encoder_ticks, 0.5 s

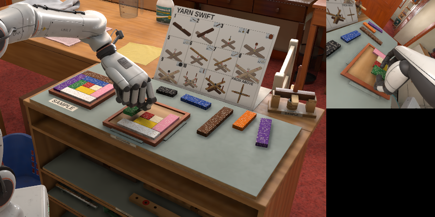R joints -48 6 103 -68 95 80, 497 274 911, 2 -3 -100, 65 -76 3, 16, tips 24 40 155, 25 90 157, 9 64 89, -14 61 80, -31 59 72. Torso joints 332. Base. Camera 287 -770 1563, 24 82 -52, 96 -27 1
1499,2121,3219,1276,3126,2954,16,24,40,155,25,90,157,9,64,89,-14,61,80,-31,59,72,332,0,0,2048

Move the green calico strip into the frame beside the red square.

1501,2114,3232,1284,3107,2974,1,24,48,152,27,81,153,9,64,89,-15,61,80,-31,60,72,332,0,0,2048
